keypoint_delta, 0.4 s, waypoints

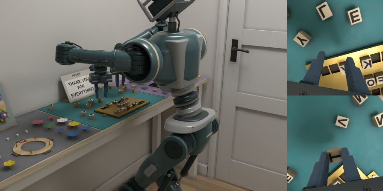R -132 533 1824, -6 99 16, 91 -1 41, 23. L -219 545 1655, 0 100 0, 91 0 42, 36. Base. Camera 609, 0 31 95, 100 0 0

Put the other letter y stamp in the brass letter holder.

R514511445541500529524500469 L445511484505499478494499523 B500500500
